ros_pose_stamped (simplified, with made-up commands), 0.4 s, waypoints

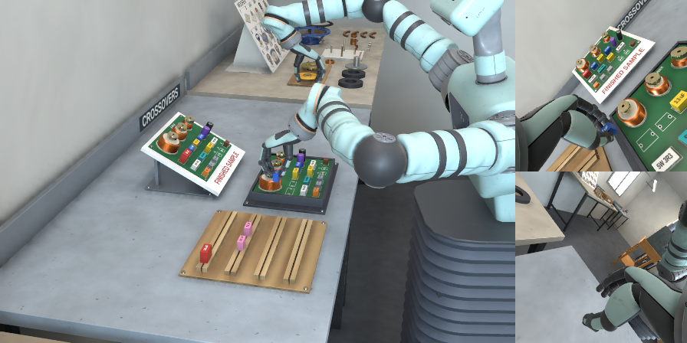R 471 -469 994, 0 0 -100, -100 0 0, 39, tips 12 13 105, 18 65 105, 3 65 105. L 552 77 933, 1 1 -100, -98 18 -1, 7, tips 12 -30 105, 20 -49 105, 5 -50 105. Base. Camera 540 1414 1538, 4 -91 -41, -100 -5 1
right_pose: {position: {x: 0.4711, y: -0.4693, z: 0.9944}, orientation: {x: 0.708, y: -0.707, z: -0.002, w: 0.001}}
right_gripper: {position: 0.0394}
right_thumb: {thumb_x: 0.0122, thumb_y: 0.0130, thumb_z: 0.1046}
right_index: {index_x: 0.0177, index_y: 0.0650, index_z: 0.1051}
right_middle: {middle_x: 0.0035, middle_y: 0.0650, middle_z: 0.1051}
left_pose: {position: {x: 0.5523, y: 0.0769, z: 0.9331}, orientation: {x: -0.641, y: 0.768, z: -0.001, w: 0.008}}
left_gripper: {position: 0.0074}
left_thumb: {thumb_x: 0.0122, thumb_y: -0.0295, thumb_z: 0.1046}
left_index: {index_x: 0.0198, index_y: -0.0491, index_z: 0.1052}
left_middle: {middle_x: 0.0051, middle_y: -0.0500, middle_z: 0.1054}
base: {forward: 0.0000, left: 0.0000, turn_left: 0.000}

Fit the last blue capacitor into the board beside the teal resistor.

right_pose: {position: {x: 0.4713, y: -0.4691, z: 0.9943}, orientation: {x: 0.708, y: -0.707, z: -0.001, w: 0.001}}
right_gripper: {position: 0.0402}
right_thumb: {thumb_x: 0.0124, thumb_y: 0.0131, thumb_z: 0.1046}
right_index: {index_x: 0.0177, index_y: 0.0650, index_z: 0.1050}
right_middle: {middle_x: 0.0030, middle_y: 0.0655, middle_z: 0.1051}
left_pose: {position: {x: 0.5153, y: 0.0102, z: 0.9181}, orientation: {x: -0.640, y: 0.768, z: -0.001, w: 0.004}}
left_gripper: {position: 0.0000}
left_thumb: {thumb_x: 0.0144, thumb_y: -0.0419, thumb_z: 0.1006}
left_index: {index_x: 0.0191, index_y: -0.0437, index_z: 0.1040}
left_middle: {middle_x: 0.0048, middle_y: -0.0462, middle_z: 0.1038}
base: {forward: 0.0000, left: -0.0001, turn_left: 0.000}
